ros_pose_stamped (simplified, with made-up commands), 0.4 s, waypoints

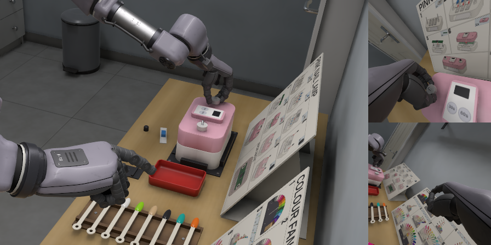R 329 -200 292, 35 33 -88, 64 60 48, 0, tips 32 78 95, 26 110 122, 5 41 64, -11 37 59, -27 36 54. L 329 457 118, -1 -1 -100, -63 -77 1, 18, tips 14 -31 124, 22 -64 125, 5 -63 124, -12 -42 56, -28 -40 51. Base. Camera 537 -690 759, -20 82 -53, 95 30 10
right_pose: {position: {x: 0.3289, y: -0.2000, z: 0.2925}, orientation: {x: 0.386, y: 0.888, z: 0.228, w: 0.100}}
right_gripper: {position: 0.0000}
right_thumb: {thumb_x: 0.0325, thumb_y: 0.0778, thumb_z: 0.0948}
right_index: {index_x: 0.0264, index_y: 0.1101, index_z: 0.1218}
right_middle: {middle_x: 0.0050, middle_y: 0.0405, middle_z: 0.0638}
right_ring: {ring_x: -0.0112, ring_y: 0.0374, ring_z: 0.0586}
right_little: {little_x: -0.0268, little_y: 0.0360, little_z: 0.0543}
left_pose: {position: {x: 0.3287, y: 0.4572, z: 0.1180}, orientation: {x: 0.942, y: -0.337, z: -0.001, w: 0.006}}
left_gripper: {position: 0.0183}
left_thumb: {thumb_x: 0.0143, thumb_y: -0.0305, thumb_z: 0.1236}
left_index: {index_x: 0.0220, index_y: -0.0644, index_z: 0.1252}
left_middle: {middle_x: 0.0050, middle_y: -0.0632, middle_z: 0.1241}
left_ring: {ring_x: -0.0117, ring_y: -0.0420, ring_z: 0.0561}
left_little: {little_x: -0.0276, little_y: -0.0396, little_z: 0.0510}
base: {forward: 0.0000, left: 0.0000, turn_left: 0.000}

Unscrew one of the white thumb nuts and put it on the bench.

right_pose: {position: {x: 0.3292, y: -0.2002, z: 0.2925}, orientation: {x: 0.386, y: 0.888, z: 0.228, w: 0.100}}
right_thumb: {thumb_x: 0.0324, thumb_y: 0.0786, thumb_z: 0.0947}
right_index: {index_x: 0.0267, index_y: 0.1102, index_z: 0.1217}
right_middle: {middle_x: 0.0050, middle_y: 0.0405, middle_z: 0.0637}
right_ring: {ring_x: -0.0111, ring_y: 0.0372, ring_z: 0.0584}
right_little: {little_x: -0.0267, little_y: 0.0360, little_z: 0.0542}
left_pose: {position: {x: 0.3308, y: 0.4579, z: 0.1178}, orientation: {x: 0.996, y: 0.087, z: -0.001, w: 0.000}}
left_gripper: {position: 0.0034}
left_thumb: {thumb_x: 0.0182, thumb_y: -0.0537, thumb_z: 0.1151}
left_index: {index_x: 0.0210, index_y: -0.0517, index_z: 0.1212}
left_middle: {middle_x: 0.0050, middle_y: -0.0531, middle_z: 0.1201}
left_ring: {ring_x: -0.0116, ring_y: -0.0420, ring_z: 0.0561}
left_little: {little_x: -0.0273, little_y: -0.0393, little_z: 0.0516}
base: {forward: -0.0001, left: 0.0002, turn_left: 0.000}
